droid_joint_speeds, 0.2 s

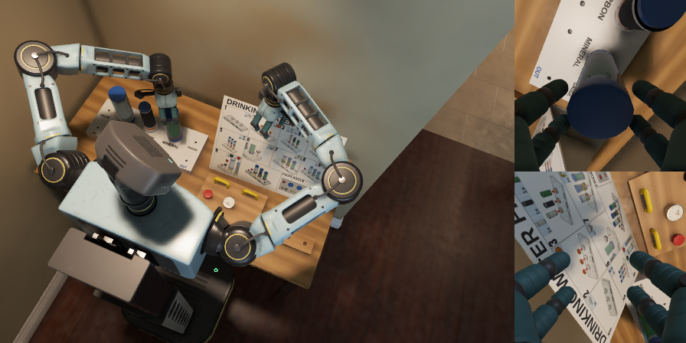R joints 117 43 -102 100 -70 93 78, 465 -168 312, 0 0 -100, -92 38 0, 51, tips 19 -34 131, 19 33 131, -19 34 131, -19 -33 131. L joints 120 43 -123 111 -74 72 90, 440 170 197, 0 0 -100, 86 52 0, 55, tips 18 36 131, 19 -36 131, -19 -36 131, -19 36 131. Torso joints 681. Base. Camera -152 -295 1322, 41 9 -91, 37 -92 8

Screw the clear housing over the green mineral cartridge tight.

[0.00, 0.00, 0.00, 0.00, 0.00, 0.01, 0.00, 0.54, 0.000, 0.000, 0.000, 0.000, 0.000, 0.000, 0.000, 0.000, 0.000, 0.000, 0.000, 0.000, 0.16, -0.07, -0.18, 0.00, 0.11, -0.12, 2.10, 0.50, 0.000, 0.000, 0.000, 0.000, 0.000, 0.000, 0.000, 0.000, 0.000, 0.000, 0.000, 0.000, -0.003, 0.000, 0.000, 0.00]
